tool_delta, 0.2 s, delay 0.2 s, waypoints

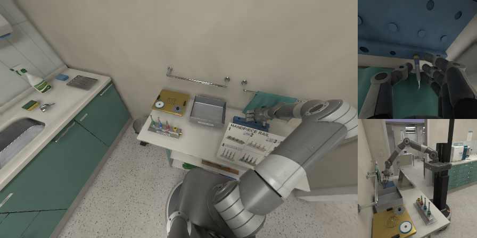R 600 813 577, -6 89 45, -99 -11 9, 22, tips 0 -24 175, 30 22 178, 0 22 178, -30 22 178. Base. Camera 903, 0 82 57, 100 0 0

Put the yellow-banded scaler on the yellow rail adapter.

R500498516501500501499t500500500i500499501m500500501r500500501 B500500500
